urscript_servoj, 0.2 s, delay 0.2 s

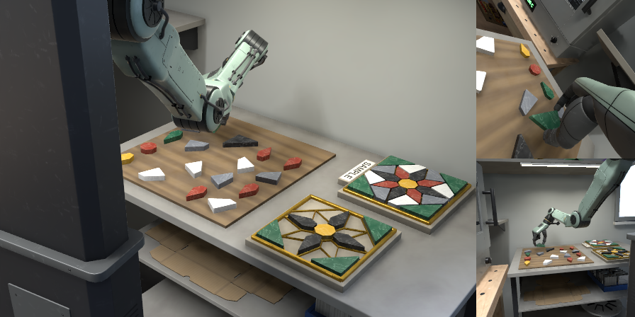R joints -7 38 64 38 -94 -92, 698 203 80, 18 3 -98, -19 98 0, 30, tips 19 21 149, 19 88 150, 8 53 77, -14 50 68. Torso joints 735. Base. Camera -711 -634 821, 78 41 -47, 47 -88 1
servoj([-0.1242, 0.6701, 1.1136, 0.6576, -1.6322, -1.6006])
rq_move(188)
set_thumb([0.019, 0.021, 0.149])
set_index([0.019, 0.088, 0.150])
set_middle([0.008, 0.053, 0.077])
set_ring([-0.014, 0.050, 0.068])
set_torso([0.735])
set_base([0.000, 0.000, 0.0000])

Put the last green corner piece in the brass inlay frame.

servoj([-0.0008, 0.4798, 1.4780, 0.6443, -1.7138, -1.4044])
rq_move(222)
set_thumb([0.020, 0.032, 0.147])
set_index([0.021, 0.078, 0.149])
set_ring([-0.013, 0.051, 0.068])
